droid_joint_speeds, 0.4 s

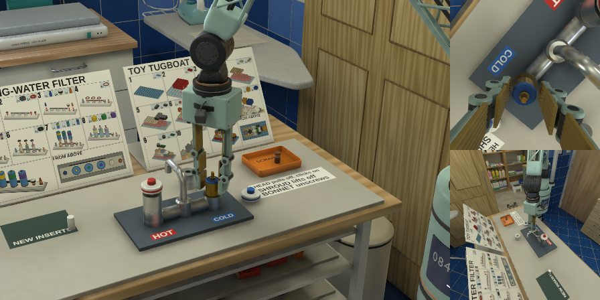R joints 43 35 121 0 24 -77, 499 -443 97, 0 0 -100, 55 -84 0, 46. Torso joints 151. Camera 1171 810 886, -44 -78 -44, -87 49 1

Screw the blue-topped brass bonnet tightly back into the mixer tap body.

[0.00, 0.00, 0.00, 0.00, 0.01, -1.51, 0.74, 0.000]
